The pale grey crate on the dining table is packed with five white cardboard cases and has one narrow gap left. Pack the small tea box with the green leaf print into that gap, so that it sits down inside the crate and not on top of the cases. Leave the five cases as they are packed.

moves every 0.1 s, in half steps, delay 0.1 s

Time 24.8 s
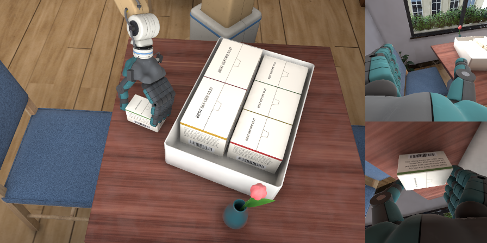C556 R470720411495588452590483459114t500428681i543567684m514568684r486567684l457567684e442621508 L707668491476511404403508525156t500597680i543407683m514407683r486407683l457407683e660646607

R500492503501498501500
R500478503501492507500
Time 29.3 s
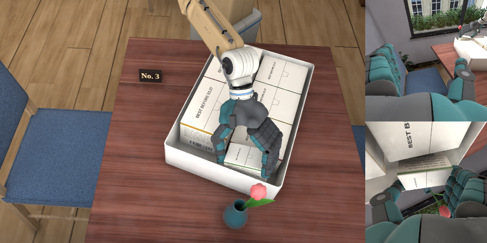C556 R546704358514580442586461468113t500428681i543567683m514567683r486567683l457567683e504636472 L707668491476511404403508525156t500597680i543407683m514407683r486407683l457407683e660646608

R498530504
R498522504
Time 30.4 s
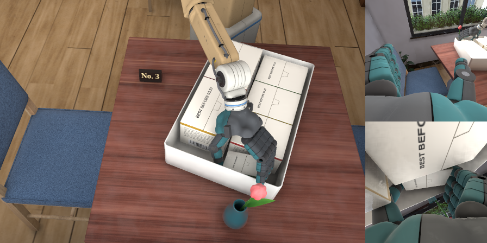C556 R546715358516579441586459468113t500428681i543567683m514567683r486567683l457567683e508637472 L707668491476511404403508525156t500597680i543407683m514407683r486407683l457407683e660646608

hold
R500496503t500504500i500498500m500498500r500498500l500498500
Rt500499500i500499500m500499500r500499500l500499500
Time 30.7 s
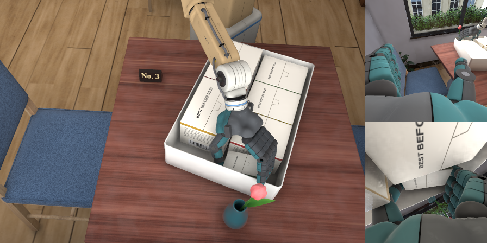C556 R546715358516579441586459468113t500428681i543567683m514567683r486567683l457567683e508637472 L707668491476511404403508525156t500597680i543407683m514407683r486407683l457407683e660646608

R501496504i500501500m500501500r500501500l500501500
Rt500499500i500502500m500502500r500502500l500502500
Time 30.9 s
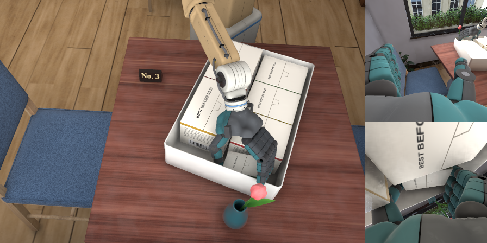C556 R546715358516579441586459468115t500426680i543567683m514567683r486567683l457567683e509637472 L707668491476511404403508525156t500597680i543407683m514407683r486407683l457407683e660646608

R500494506t500499500i500503500m500503500r500503500l500503500
R500488506t500498500i500503500m500503500r500503500l500503500
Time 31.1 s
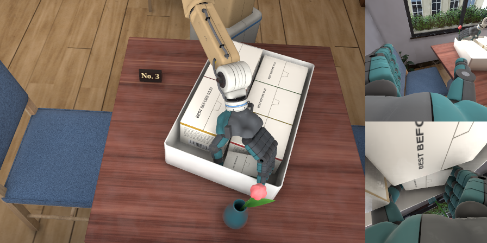C556 R546715358516579441586459468117t500425680i543568683m514568683r486568683l457568683e509637472 L707668491476511404403508525156t500597680i543407683m514407683r486407683l457407683e660646608

R500476506t500491500i500509500m500509500r500509500l500509500
R498464504t500492500m500510500
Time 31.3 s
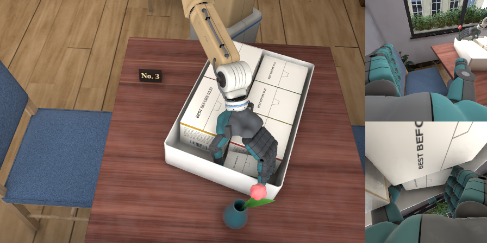C556 R546715358516579441586459468119t500425680i543570683m514570683r486570683l457570683e508637472 L707668491476511404403508525156t500597680i543407683m514407683r486407683l457407683e660646608

R498448504t500495500m500507500
R498436504t500499500m500503500
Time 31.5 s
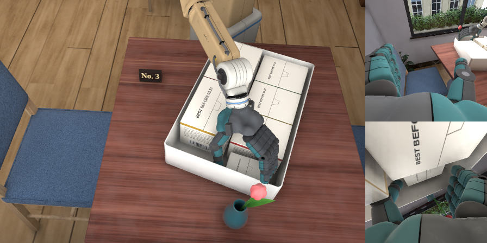C556 R546711358516579441586459468130t500420680i543576684m514576684r486576684l457576684e506637473 L707668491476511404403508525156t500597680i543407683m514407683r486407683l457407683e660646608

R500428506i500501500r500501500l500501500
R498424504
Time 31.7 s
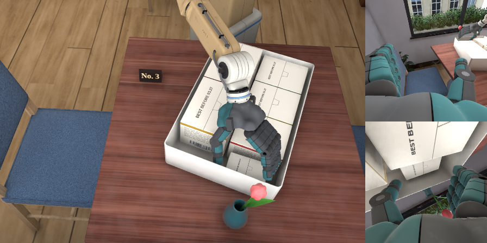C556 R546705358516579441586459468134t500418680i543578684m514578684r486578684l457578684e503637473 L707668491476511404403508525156t500597680i543407683m514407683r486407683l457407683e660646608

R498416504
R500408503
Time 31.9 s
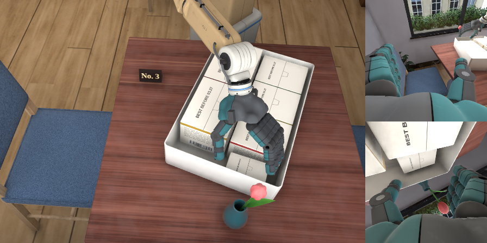C556 R546697359516579441586459468134t500418680i543578684m514578684r486578684l457578684e499636473 L707668491476511404403508525156t500597680i543407683m514407683r486407683l457407683e660646608

R500412503
R500424503
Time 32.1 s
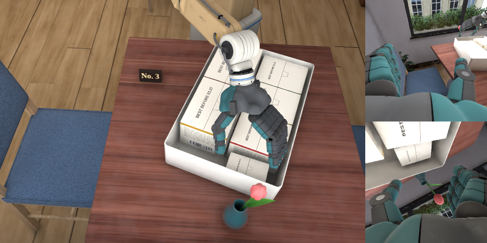C556 R546688359516579441586459468134t500418680i543578684m514578684r486578684l457578684e496633471 L707668491476511404403508525156t500597680i543407683m514407683r486407683l457407683e660646608

R500442503
R500460503
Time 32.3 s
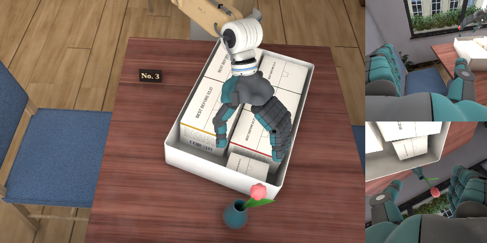C556 R546680359516579441586459468134t500418680i543578684m514578684r486578684l457578684e493631470 L707668491476511404403508525156t500597680i543407683m514407683r486407683l457407683e660646608

R500478503
hold
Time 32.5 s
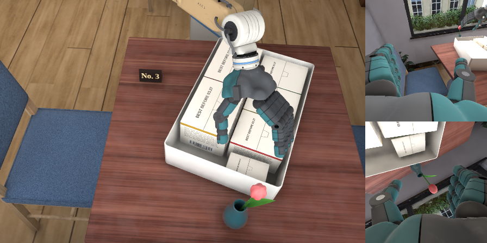C556 R546676359516579441586459468134t500418680i543578684m514578684r486578684l457578684e492629469 L707668491476511404403508525156t500597680i543407683m514407683r486407683l457407683e660646608

R500494503
hold
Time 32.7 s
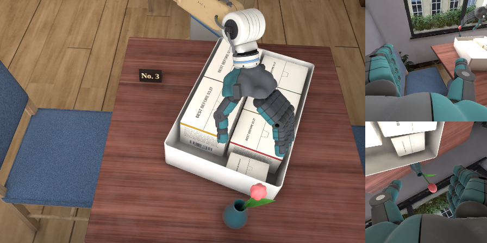C556 R546675359516579441585459468134t500418680i543578684m514578684r486578684l457578684e492629469 L707668491476511404403508525156t500597680i543407683m514407683r486407683l457407683e660646608

hold
hold
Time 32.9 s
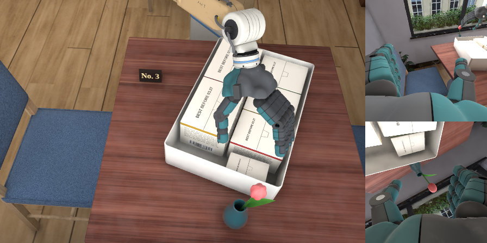C556 R546675358516579441585459468134t500418680i543578684m514578684r486578684l457578684e492629469 L707668491476511404403508525156t500597680i543407683m514407683r486407683l457407683e660646608

hold
hold
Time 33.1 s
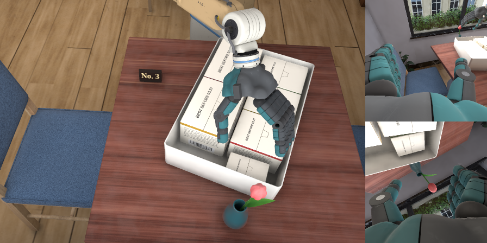C556 R546675358516579441585459468134t500418680i543578684m514578684r486578684l457578684e492629469 L707668491476511404403508525156t500597680i543407683m514407683r486407683l457407683e660646608

hold
hold
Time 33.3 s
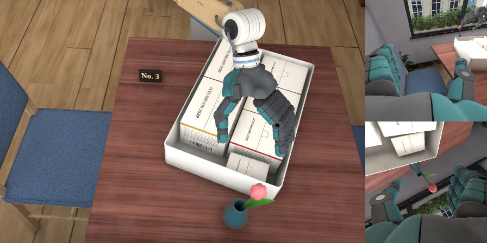C556 R546675358516579441585459468134t500418680i543578684m514578684r486578684l457578684e492629469 L707668491476511404403508525156t500597680i543407683m514407683r486407683l457407683e660646608

done
